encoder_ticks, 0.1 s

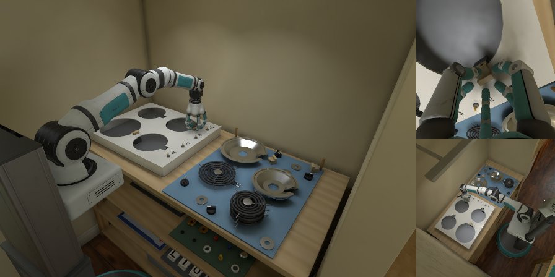R joints -1 69 42 1 68 94, 796 15 84, 0 1 -100, -6 -100 -1, 37, tips 0 -26 146, 34 -11 147, 16 22 146, -16 22 146, -32 -10 147. Torso joints 773. Base. Camera -262 -688 761, 74 43 -51, 51 -86 2
2039,2834,2531,2057,2827,3117,37,0,-26,146,34,-11,147,16,22,146,-16,22,146,-32,-10,147,773,0,0,2048

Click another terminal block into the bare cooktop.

2044,2813,2540,2055,2834,3096,32,0,-24,146,27,-9,146,14,20,146,-14,20,146,-26,-8,147,773,0,0,2048
